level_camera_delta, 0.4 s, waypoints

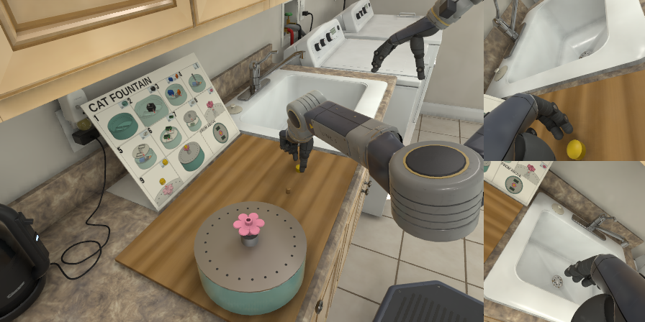R 398 296 796, 0 100 0, -77 0 64, 96, tips 15 -12 123, 21 106 124, 4 106 125, -13 107 122, -28 104 102. L 129 484 667, 0 100 0, 2 0 -100, 36, tips 15 -21 124, 24 -72 125, 6 -73 125, -10 -41 66, -21 -39 60. Base. Camera 1441, -4 58 82, 100 6 0

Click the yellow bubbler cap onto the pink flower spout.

R500500500 L500515500500500500477t500488500i500513500m500513500l500500500 B500500500
